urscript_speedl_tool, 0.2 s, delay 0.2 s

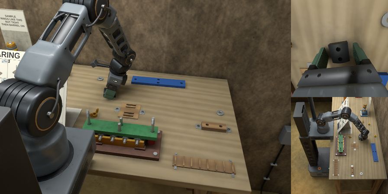R -133 652 908, -34 94 0, -1 0 100, 70. Base. Camera 1522, 2 60 80, 100 -3 0

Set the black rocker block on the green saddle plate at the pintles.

speedl(in_tool([0.000, 0.000, 0.000, 0.00, 0.00, 0.00]), a=5)
rq_move(152)
set_base([0.000, 0.000, 0.00])
